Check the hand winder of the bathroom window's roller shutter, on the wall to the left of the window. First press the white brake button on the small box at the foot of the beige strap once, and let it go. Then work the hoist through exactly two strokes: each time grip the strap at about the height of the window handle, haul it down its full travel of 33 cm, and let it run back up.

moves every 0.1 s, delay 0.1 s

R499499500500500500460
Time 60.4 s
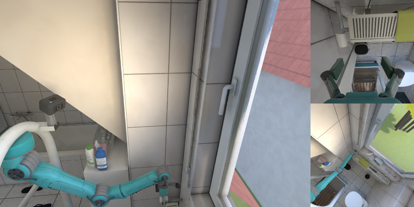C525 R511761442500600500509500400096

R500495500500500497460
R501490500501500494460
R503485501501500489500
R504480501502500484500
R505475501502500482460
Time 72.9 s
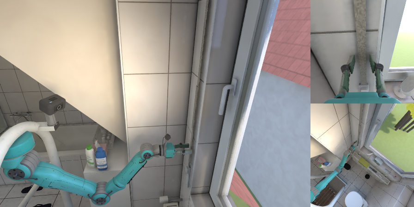C525 R545663448600500509509500400040

R499485499
R499473499
R499460500
R499450500
R498447500
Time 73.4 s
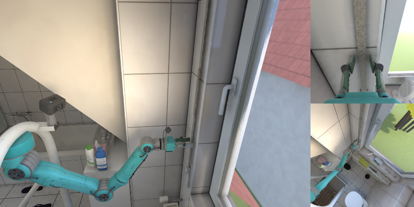C525 R545649448600500509509500400040

R498446499
R498445500
R499445500
R499446500
R498446499
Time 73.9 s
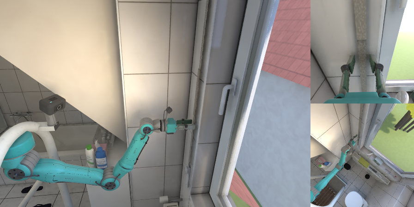C525 R545620448600500509509500400040

R498445499
R498446499
R498447500
R498452500
R498460500
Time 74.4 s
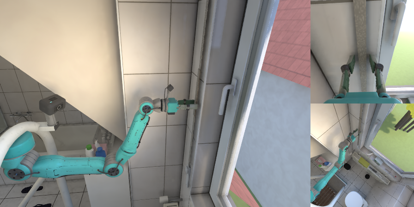C525 R545593448600501509509500400040

R498470499
R498478499
R498486499
hold
hold
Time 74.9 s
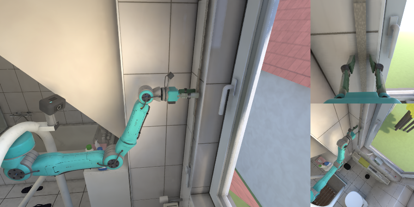C525 R545578448600501509509500400040

hold
R499498500500500499478
hold
R498499500
hold
hold
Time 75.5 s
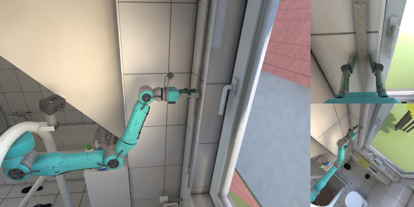C525 R545579448600500509509500400040

hold
hold
hold
R498498500500500500495
hold
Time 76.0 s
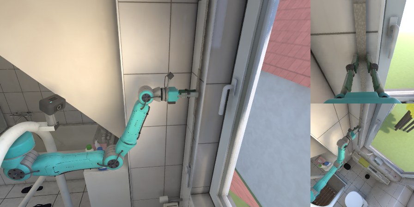C525 R545579448600500509509500400022

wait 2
R498506500
R498515500
R498527500
R498537500500500500490
R498545500
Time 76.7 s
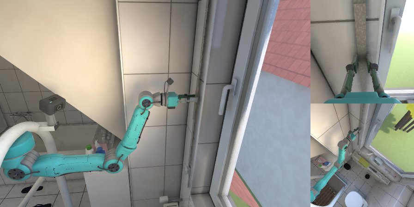C525 R545587448600499509509500400022

R498549500
R498551500
R498551500
R499551500
R499552500
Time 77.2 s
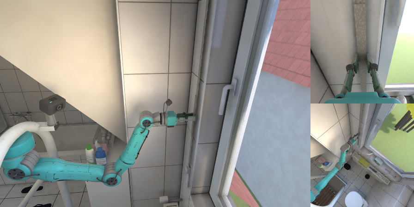C525 R545614448600498509509500400021

R499553500
R499553500
R499553500
R499553500
R499549500
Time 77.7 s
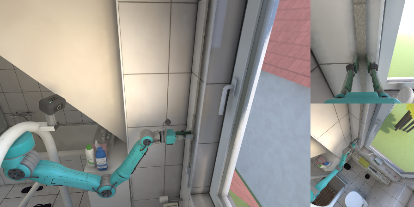C525 R545642448600497509509500400021

R499544500
R499535500
R499527500
R499519500
R499514500
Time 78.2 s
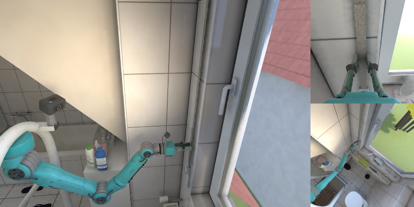C525 R545660448600497509509500400021

hold
R499505500
hold
hold
R499505500500500503519
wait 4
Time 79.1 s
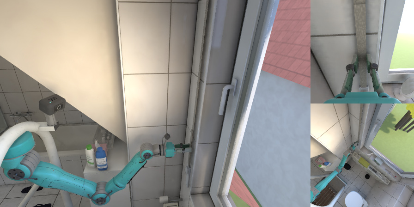C525 R545661448600497509509500400021

hold
hold
hold
R494498499500500500540
R485496498500500500540
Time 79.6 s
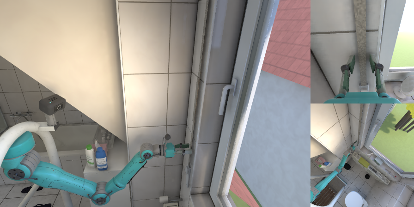C525 R545663448600500509509500400040

R473494497500500500540
R461491496500500500531
R456491495
R457491495
R465492496
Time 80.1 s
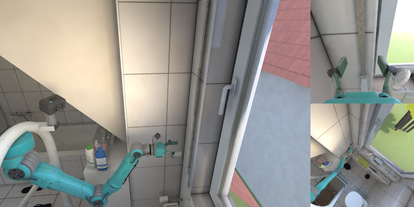C525 R529660447600500509509500400086

R476494498
R486496499
R493498499
hold
hold
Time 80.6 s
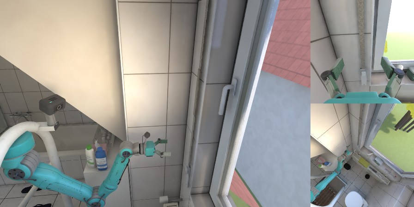C525 R517658446600500509509500400096

hold
R499498500
hold
hold
hold
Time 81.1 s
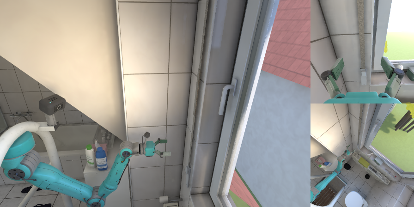C525 R518658446600500509509500400096

hold
hold
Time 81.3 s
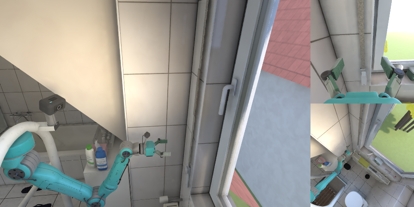C525 R518658446600500509509500400096

hold
hold
hold
hold
hold
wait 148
done
